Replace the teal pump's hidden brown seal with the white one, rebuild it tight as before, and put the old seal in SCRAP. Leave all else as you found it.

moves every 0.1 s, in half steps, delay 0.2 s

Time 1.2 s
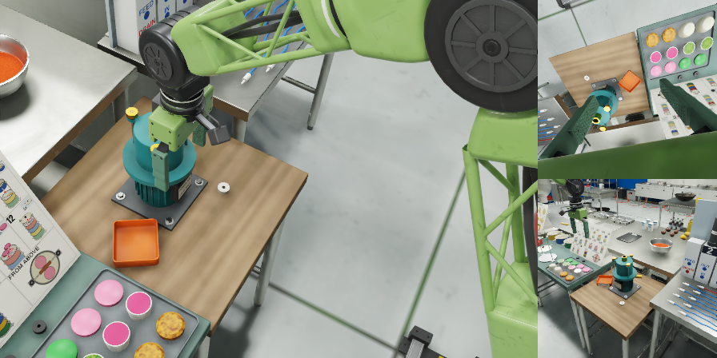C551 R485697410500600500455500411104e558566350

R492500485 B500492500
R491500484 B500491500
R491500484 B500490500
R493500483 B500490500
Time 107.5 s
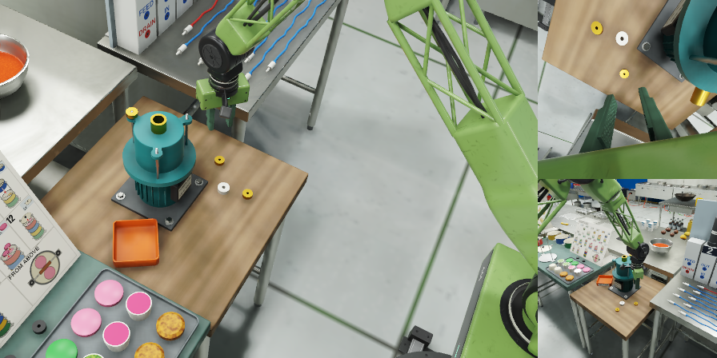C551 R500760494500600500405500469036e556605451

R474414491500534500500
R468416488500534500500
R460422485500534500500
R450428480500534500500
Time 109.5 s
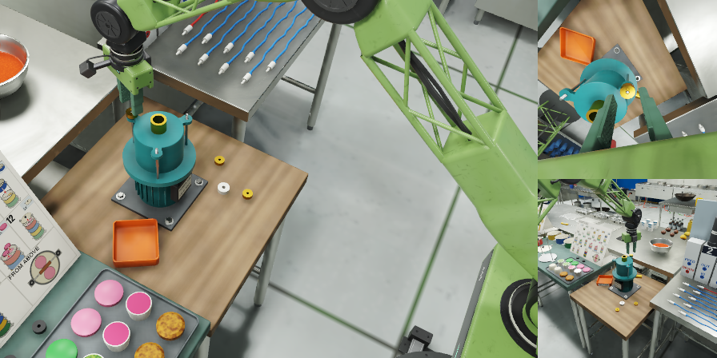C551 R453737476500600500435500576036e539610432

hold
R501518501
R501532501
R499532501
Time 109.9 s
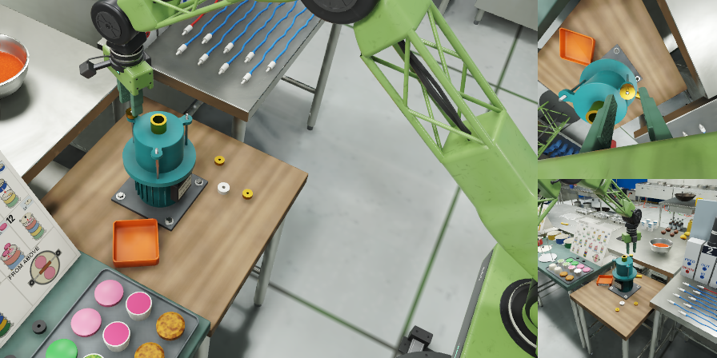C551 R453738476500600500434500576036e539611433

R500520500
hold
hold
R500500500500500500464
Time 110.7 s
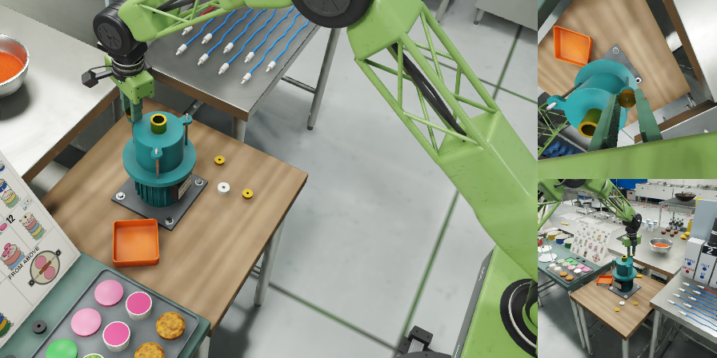C551 R453743476500600500434500576024e537613433

hold
hold
hold
R500500500500466500500
R500500500500432500500
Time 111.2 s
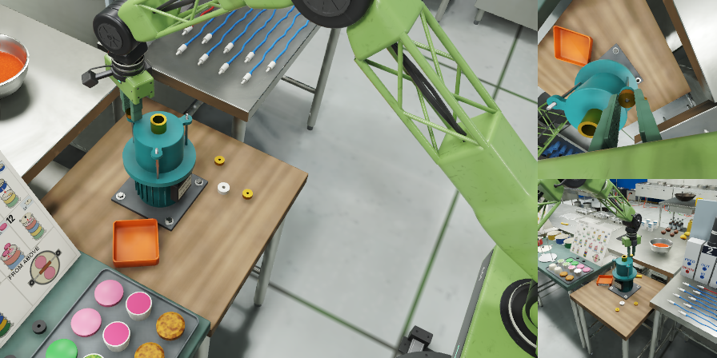C551 R453743476500600500434500576023e537613433

R500500500500422500500
R500500500500422500500
R500500500500422500500
R500500500500420500500
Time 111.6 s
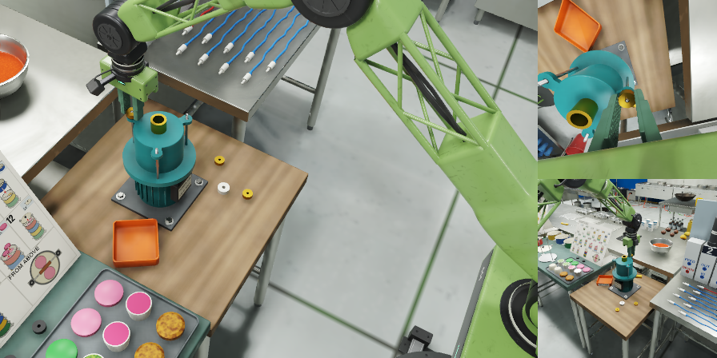C551 R453743476500600500407500537023e537613433

R500500500500420500500
R501500499500422500500
R501500499500422500500
R501500499500422500500
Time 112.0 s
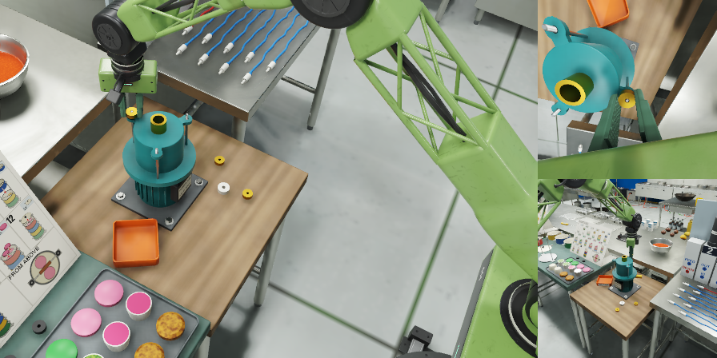C551 R453743476500600500403500477023e537613433

R501500499499422501500
R501500499499420501500
R501500499500420500500
R501500499500422500500
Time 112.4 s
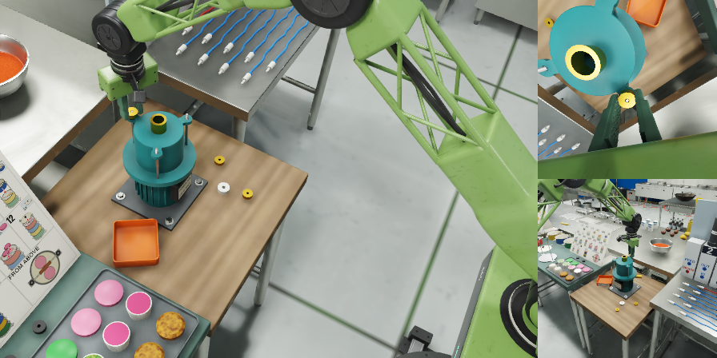C551 R453743476500600500432500426023e537613433

R503500500500422500500
R503500500500422500500
R503500500499422499500
R503500500499420499500
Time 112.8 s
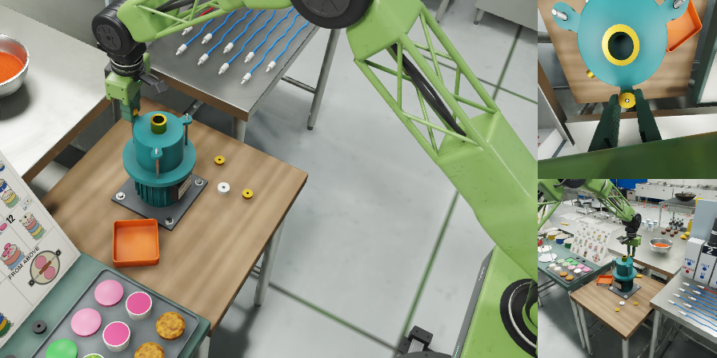C551 R452743476500600501486501401023e537613433

R503500500499420501500
R503500500499422501500
R501500501499422499500
R501500501499422499500
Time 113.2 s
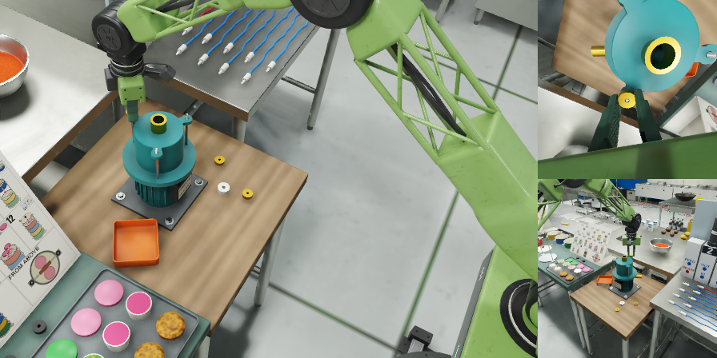C551 R452743476499600500545500411023e537613433

R501500501500422500500
R501500501500420500500
R501500501500420500500
R501500501500422500500
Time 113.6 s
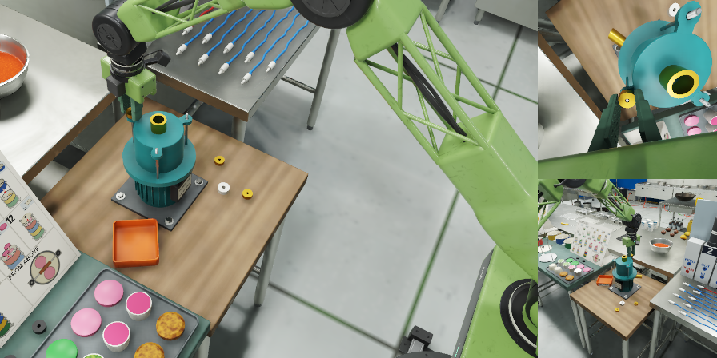C551 R453743475500600500588500452023e537613433

R500500503500422500500
R500500503500422500500
R500500503500422500500
R500500503500420500500
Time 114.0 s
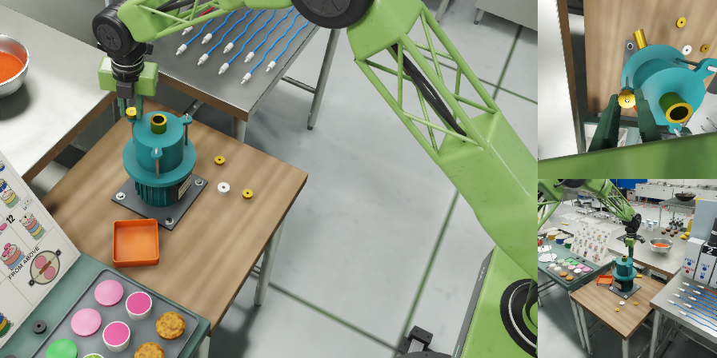C551 R453743475500600500599500510023e537613433

R500500503500422500500
R500500503500448500500
hold
hold
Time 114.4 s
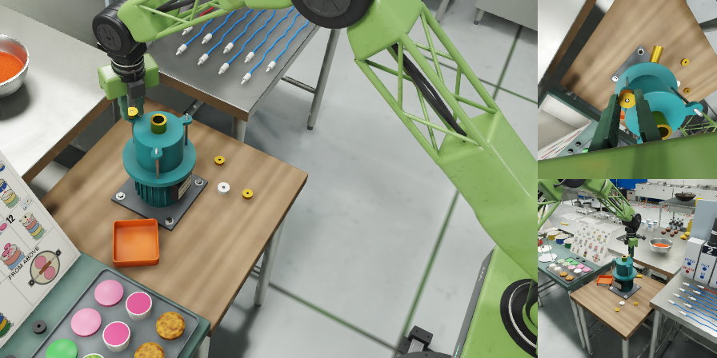C551 R453743475500600500578500563023e537613433

R500500503500500500511
hold
hold
hold
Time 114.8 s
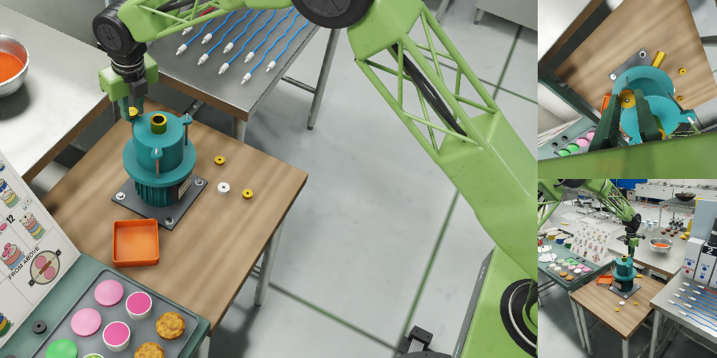C551 R453743476500600500575500566029e537613433

R499500499500502500500
R500500500500514500500
R500500500500528500500
R500498500500548500500
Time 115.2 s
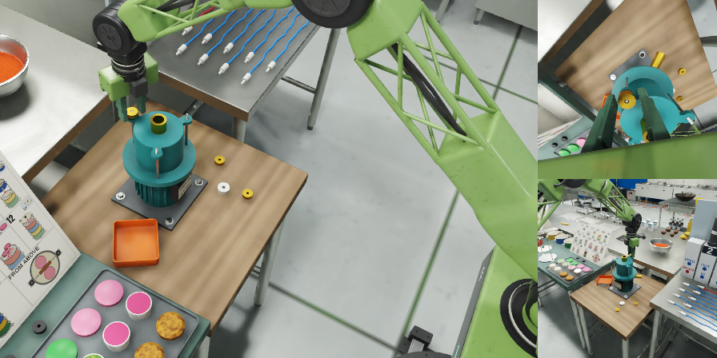C551 R453743476500600500577500564034e537613433

R500500500500568500500
R500500500500578500500
R500500500500580500500
R500500500500580500500
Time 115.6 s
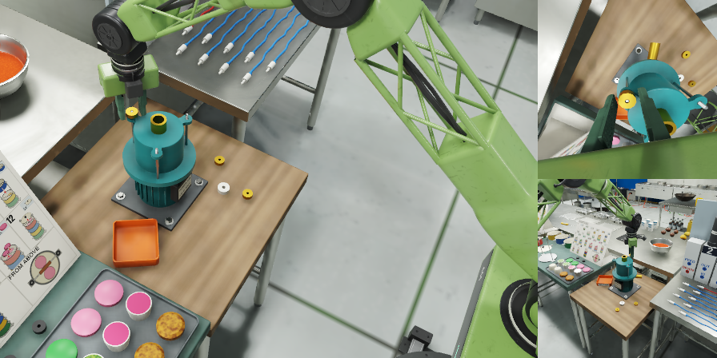C551 R453743476500600500596500527034e537613433

R500500500500580500500
R500500500500580500500
R500500500500578500500
R500500500500578500500
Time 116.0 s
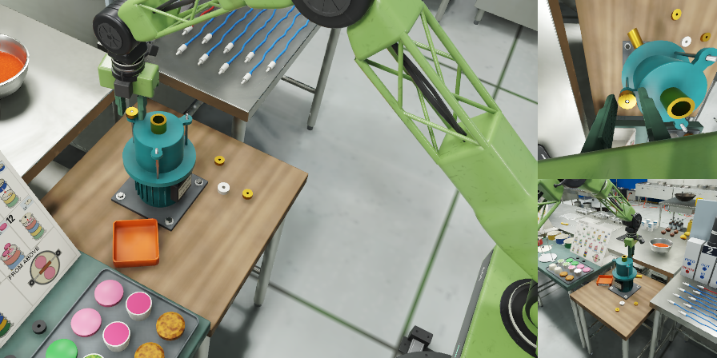C551 R453743476500600500594500467034e537613433

R500500500500580500500
R500500500500580500500
R500500500500580500500
R500500500499580499500
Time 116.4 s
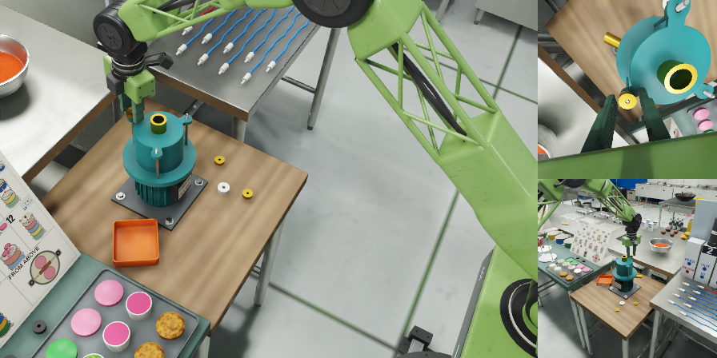C551 R453743476500600500559500419034e537613433

R500500500499580499500
R500500500501580499500
R500500500501580499500
R500500500500578500500
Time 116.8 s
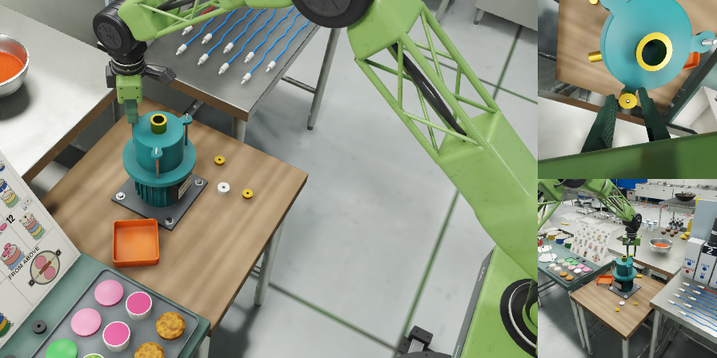C551 R453743476500600500501500400034e537613433

R500500500500578500500
R500500500500580500500
R500500500500580500500
R500500500500580500500
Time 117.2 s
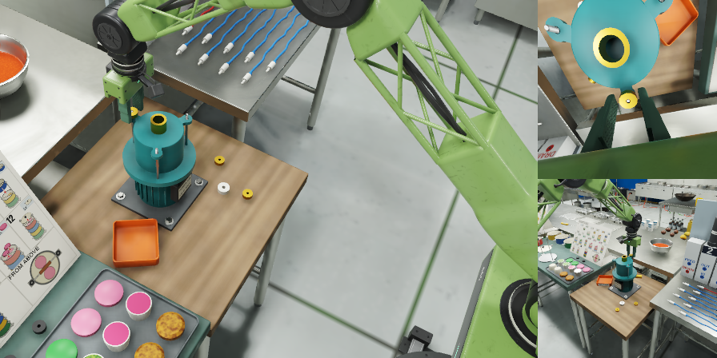C551 R453743476500600500444500417034e537613433

R500500500500580500500
R500500500500580500500
R500500500500580500500
R500500500500580500500
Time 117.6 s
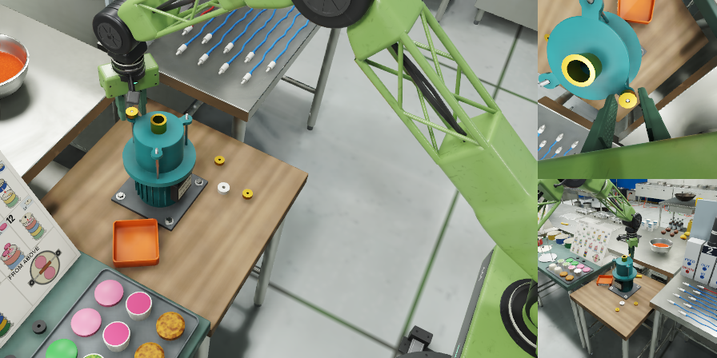C551 R453743476500600500406500465034e537613433

R500500500501578499500
R500500500501578499500
R499500499500580500500
R500500500500580500500
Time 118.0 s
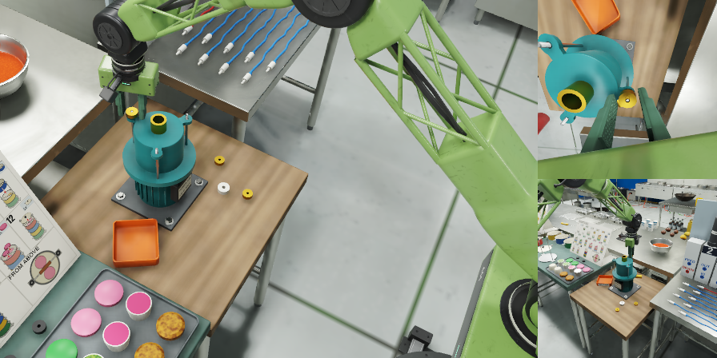C551 R453743476500600500403500524034e537613433

R500500500500580500500
R500500500500580500500
R500500500500580500500
R500500500500580500500
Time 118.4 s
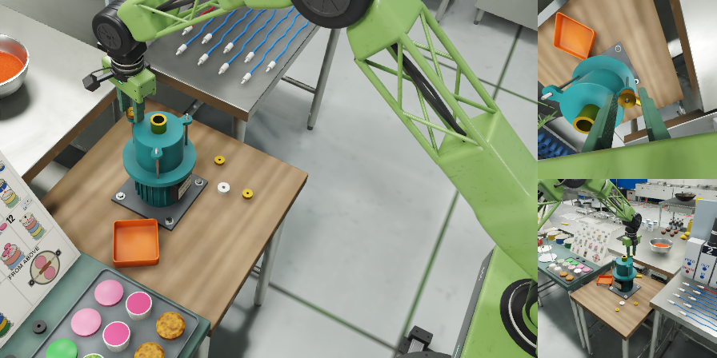C551 R453743476500600500435500576034e537613433

R500500500500578500500
R500500500501578499500
R500500500501556499500
R500500500500522500500
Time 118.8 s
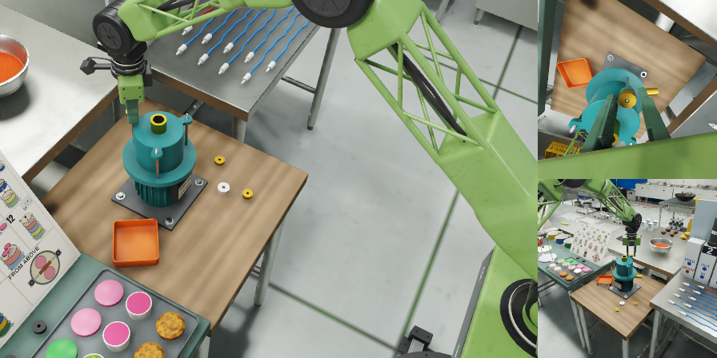C551 R453743476500600500490500599034e537613433

hold
R500500500500500500466
hold
hold
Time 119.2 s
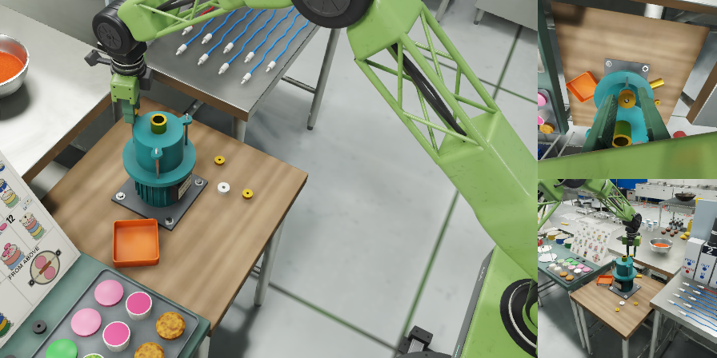C551 R453743476500600500507500600034e537613433

hold
hold
hold
hold
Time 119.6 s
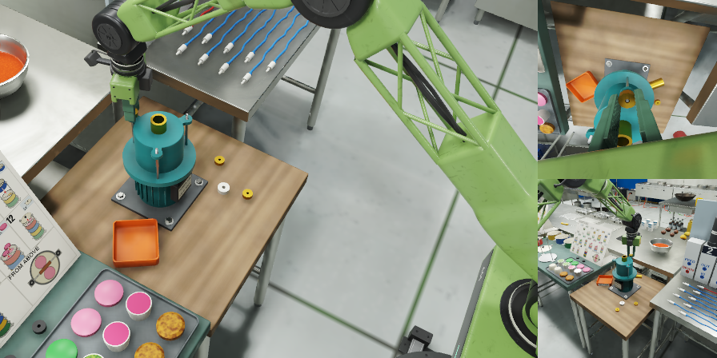C551 R453743476500600500507500600023e537613433

R500500500500476500500
R500500500500444500500
R500500500500426500500
R500500500499422501500
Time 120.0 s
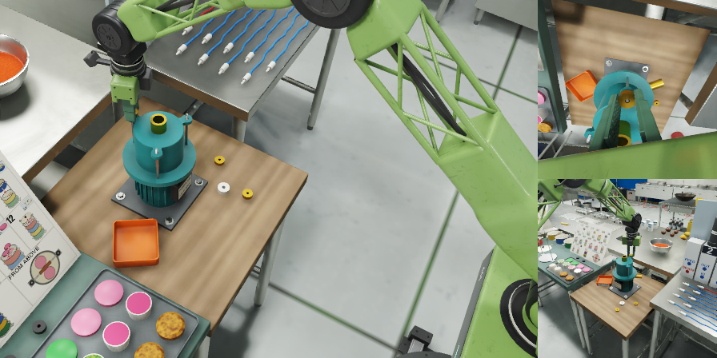C551 R453743476500600500494500600023e537613433

R500500500499420501500
R500500500500420500500
R500500500500422500500
R500500500500422500500
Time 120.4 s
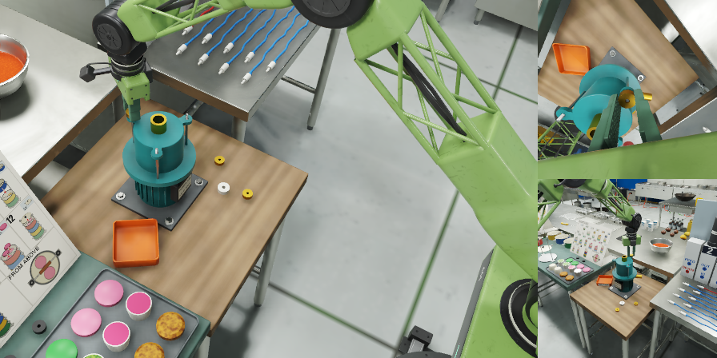C551 R453743476500600500438500579023e537613433

R500500500500420500500
R500500500500420500500
R500500500499422501500
R500500500499422501500
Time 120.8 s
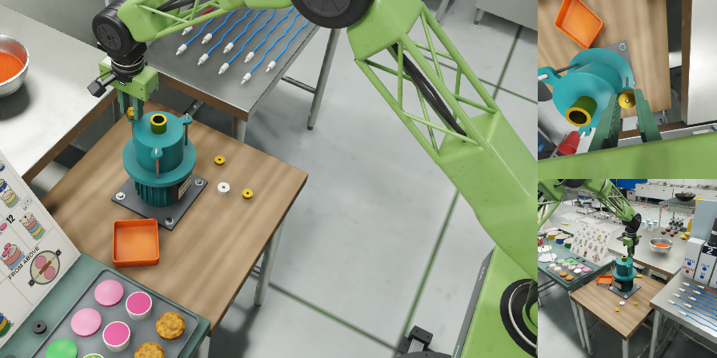C551 R453743476500600500405500530023e537613433

R500500500500422500500
R500500500500422500500
R500500500500420500500
R500500500500420500500
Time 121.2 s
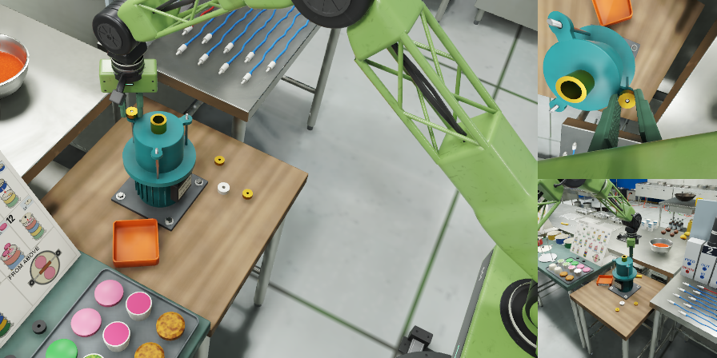C551 R453743476500600500404500471023e537613433

R500500500500422500500
R500500500500422500500
R501500501500420500500
R501500501500420500500
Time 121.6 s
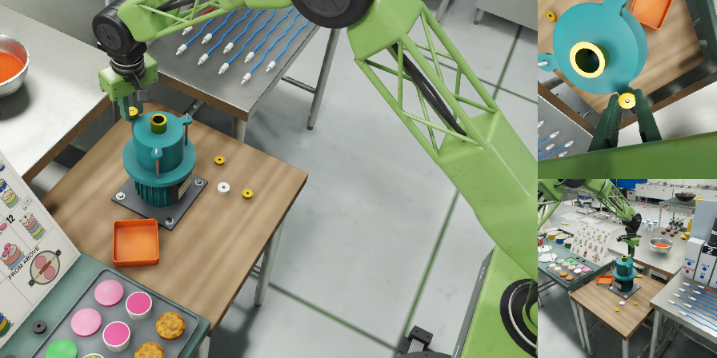C551 R453743476500600500438500422023e537613433

R500500500500422500500
R500500500500422500500
R500500500500422500500
R501500501500422500500
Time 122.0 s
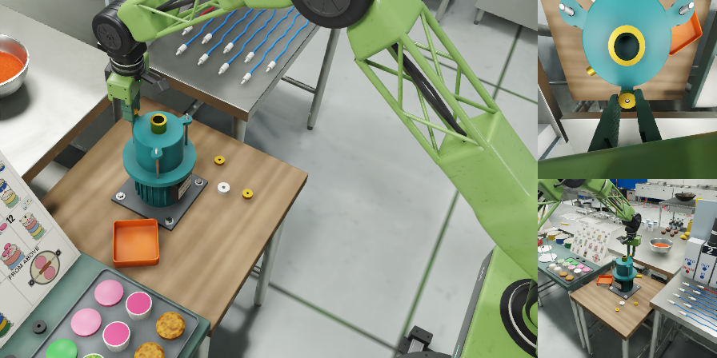C551 R453743476500600500493500400023e537613433

R501500501500420500500
R501500501499420499500
R500500500499422499500
R500500500500422500500
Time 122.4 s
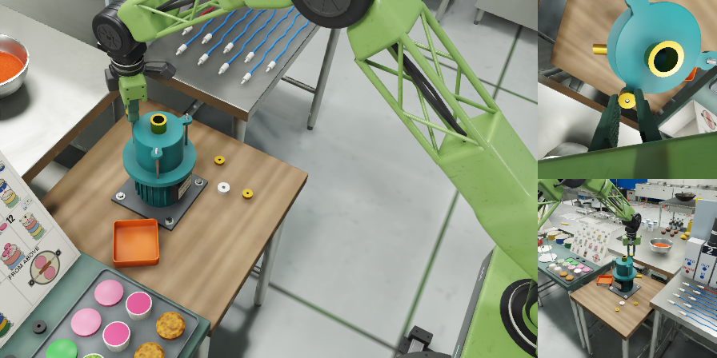C551 R453743476500600500552500414023e537613433

R501500501500422500500
R501500501500420500500
R501502501500420500500
R501502501499422499500
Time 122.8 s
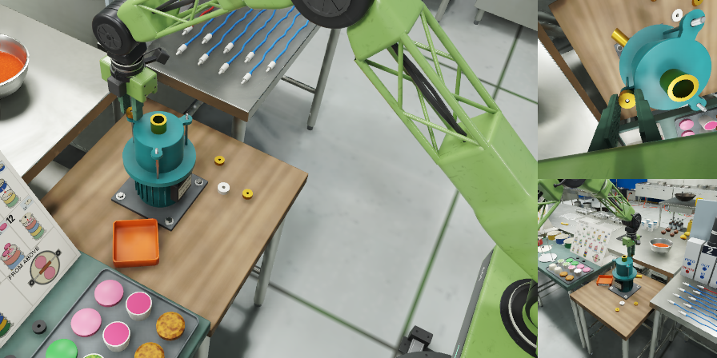C551 R453743476500600501591500458023e537613433

R501502501499422499500
R501502501500422500500
R501502501500422500500
R501502501500420500500
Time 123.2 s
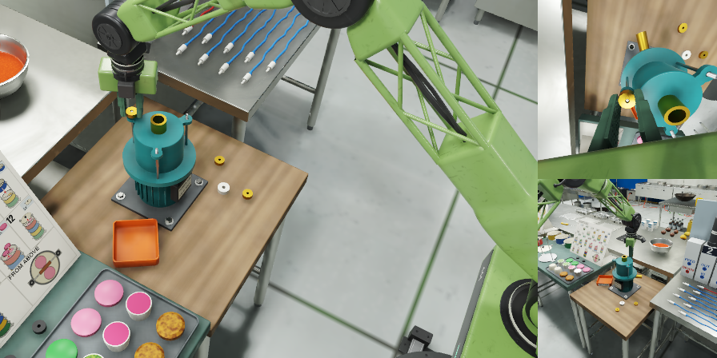C551 R453743476500600500598500517023e537613433

R500502500500432500500
R500502500500464500500
hold
hold
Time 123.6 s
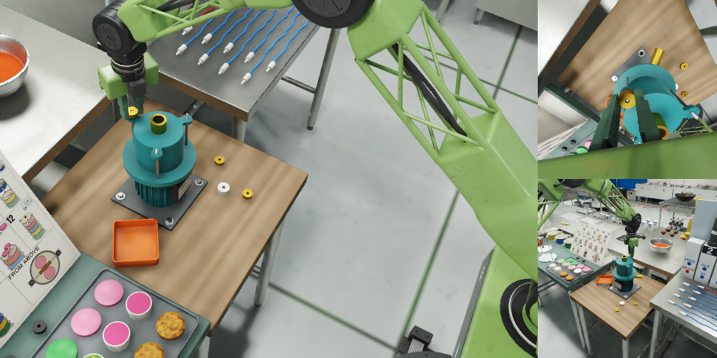C551 R453743476500600500576500564023e537613433

R501502501500502500511
hold
hold
hold
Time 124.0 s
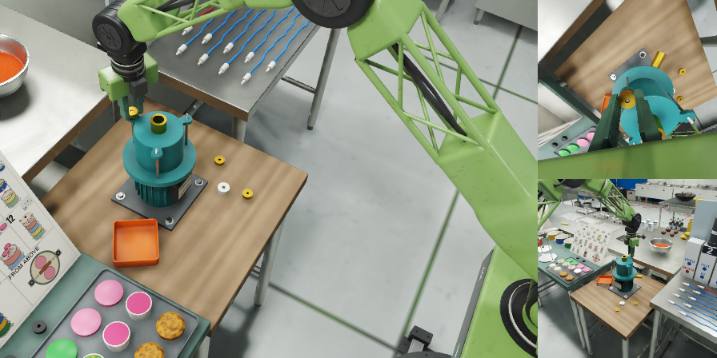C551 R453743476500600500576500565026e537613433

hold
R500498500500512500500
R500498500500528500500
R500498500500548500500
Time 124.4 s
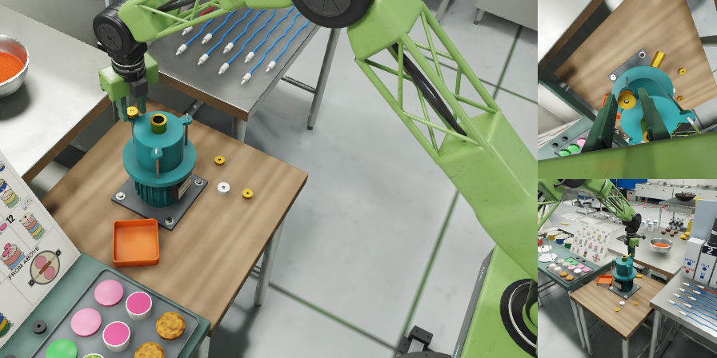C551 R453743476500600500577500564034e537613433

R500500500500568500500
R500500500500578500500
R500500500500580500500
R499500501500580500500
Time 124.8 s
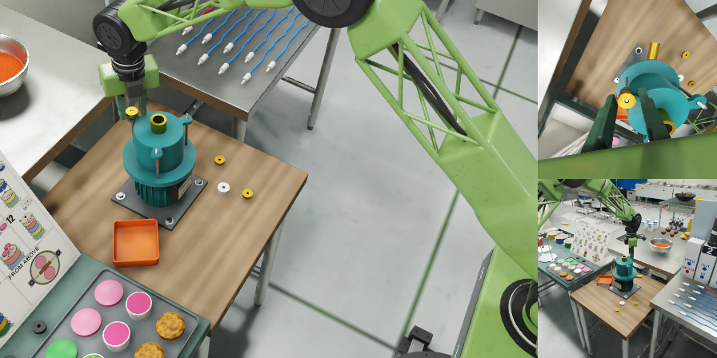C551 R453743476500600500596500527034e537613433

R500500500500580500500
R500500500500580500500
R499500499500578500500
R499500499500578500500
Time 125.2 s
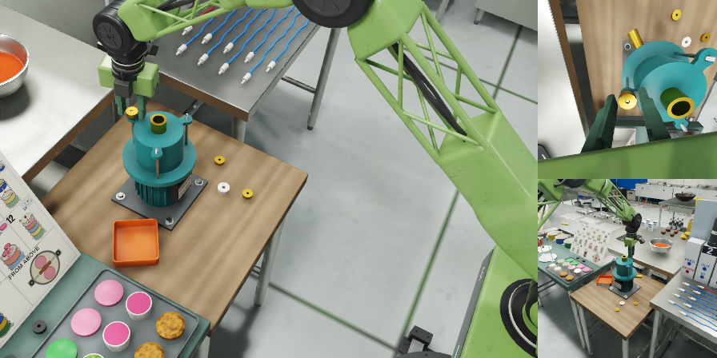C551 R453743476500600500594500467034e537613433

R500500500500580500500
R501500501500580500500
R500500500500580500500
R500500500500580500500
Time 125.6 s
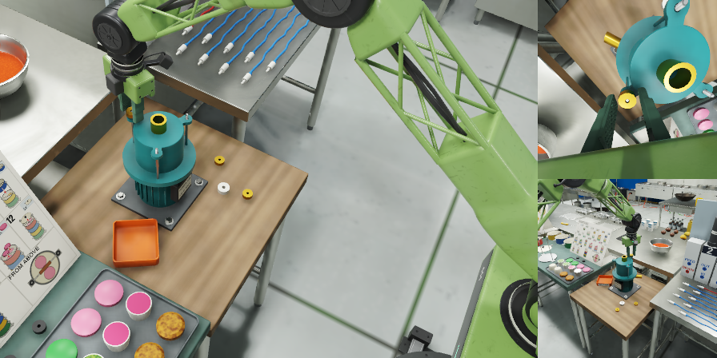C551 R453742476500600500559500419034e537613433

R500500500500580500500
R500500500500580500500
R500500500500580500500
R500500500500578500500
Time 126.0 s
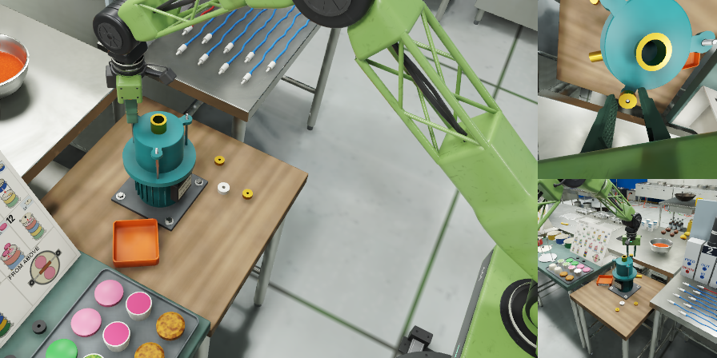C551 R453743476500600500501500400034e537613433

R500500500499578499500
R500500500499580499500
R500500500500580500500
R500500500500580500500
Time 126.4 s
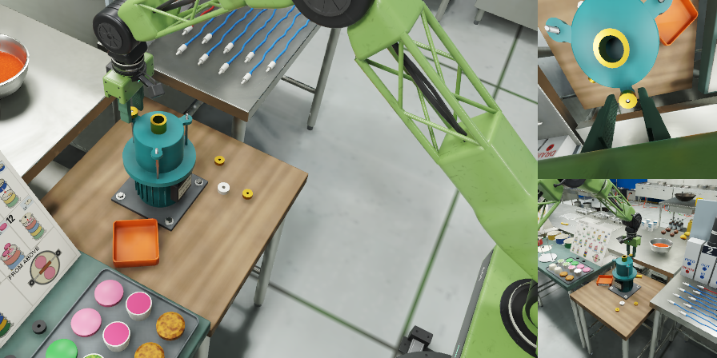C551 R453742476500600500444500417034e537613433

R500500500500580500500
R500500500501580499500
R500500500501580499500
R500500500500580500500
